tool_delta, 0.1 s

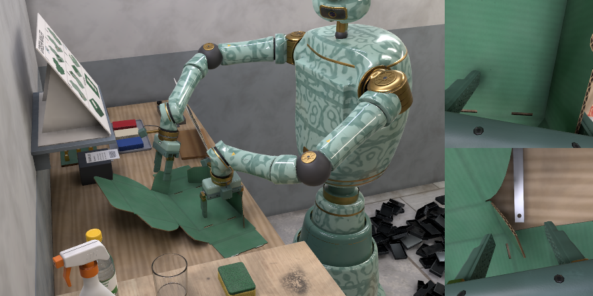R -216 844 1467, -20 96 -20, -49 8 87, 70. L -17 898 1331, -2 99 17, 92 -5 39, 104. Base. Camera 917, -1 46 89, 100 2 0

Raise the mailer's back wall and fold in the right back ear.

R501495503500501500500 L499503510495500500500 B500500500
